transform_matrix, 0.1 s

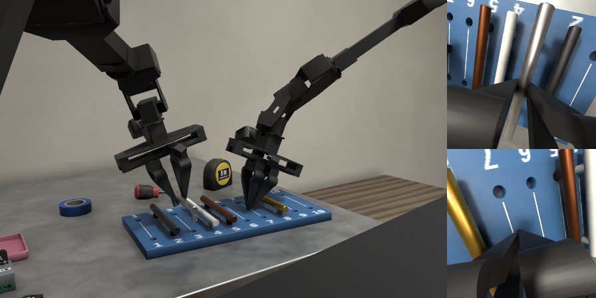R 408 -69 27, 8 42 -91, 23 88 42, 0. L 442 61 63, -8 -25 -96, 24 94 -26, 11. Camera -165 442 277, 77 -61 -19, -63 -78 -3
right matrix: -0.970 0.230 0.076 0.408 0.240 0.876 0.418 -0.069 0.030 0.424 -0.905 0.027; gripper: 0.000
left matrix: -0.968 0.235 -0.084 0.442 0.249 0.935 -0.251 0.061 0.020 -0.264 -0.964 0.063; gripper: 0.011

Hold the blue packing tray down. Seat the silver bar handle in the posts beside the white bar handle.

right matrix: -0.970 0.231 0.075 0.408 0.241 0.875 0.420 -0.069 0.031 0.426 -0.904 0.027
left matrix: -0.970 0.231 -0.081 0.443 0.244 0.936 -0.255 0.061 0.017 -0.267 -0.964 0.057; gripper: 0.007
